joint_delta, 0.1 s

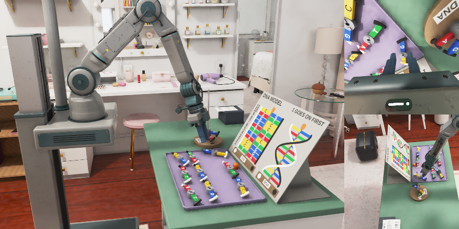R joints 7 40 0 119 -61 10 88, 548 -86 826, 25 -17 -95, 57 82 0, 26. Torso joints 533. Base. Camera 259 -1268 1319, 12 95 -30, 99 -13 -2

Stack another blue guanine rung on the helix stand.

R524511523478509513474500 B500500500
